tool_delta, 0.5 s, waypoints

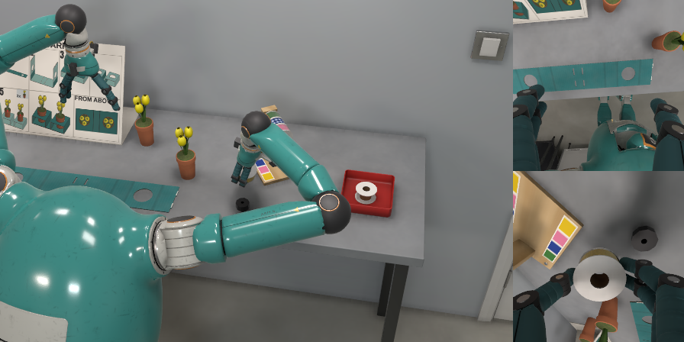R -54 1181 1338, -14 92 36, -43 27 -86, 49, tips 0 -33 145, 12 33 147, -12 34 147. L -457 983 1397, 0 100 0, 95 0 -32, 126, tips 0 75 145, 12 -74 147, -12 -74 147. Base. Camera 1272, -1 66 75, 100 2 0

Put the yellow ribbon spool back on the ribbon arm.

R579471459549451499485t500516496i500487498m500487498 L500500500 B500500500
